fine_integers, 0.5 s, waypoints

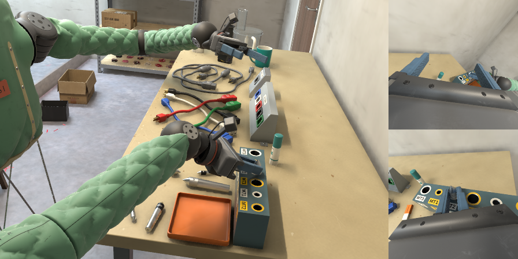R 828 -62 108, 79 44 -42, 49 -87 0, 17. L 776 256 279, 79 -61 -7, -58 -77 25, 110. Camera 804 -843 593, -14 88 -46, 98 20 7
82808,-6218,10824,-23653,-6170,-15055,1711,77627,25638,27920,19005,-3973,16238,11000

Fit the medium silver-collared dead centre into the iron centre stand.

82809,-6199,10224,-23723,-6169,-14976,33,77614,25695,27922,19003,-3980,16251,11000
